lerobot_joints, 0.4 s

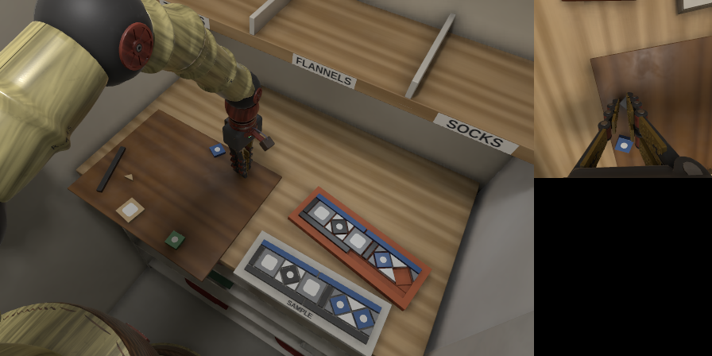R joints -4 36 33 73 0 38 -77, 674 43 34, 0 0 -100, -99 16 0, 15. Torso joints 263. Base. Camera 193 -290 845, 49 27 -83, 52 -85 3
{"j1.pos": -3.7, "j2.pos": 35.9, "j3.pos": 33.0, "j4.pos": 73.4, "j5.pos": 0.3, "j6.pos": 37.5, "j7.pos": -77.2, "grip.pos": 11, "t1.pos": 263.0, "forward.pos": 0.0, "left.pos": 0.0, "turn_left.pos": 0.0}

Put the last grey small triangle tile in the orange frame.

{"j1.pos": -2.8, "j2.pos": 34.0, "j3.pos": 32.6, "j4.pos": 74.4, "j5.pos": 0.2, "j6.pos": 38.9, "j7.pos": -75.1, "grip.pos": 9, "t1.pos": 263.0, "forward.pos": 0.0, "left.pos": 0.0, "turn_left.pos": 0.0}
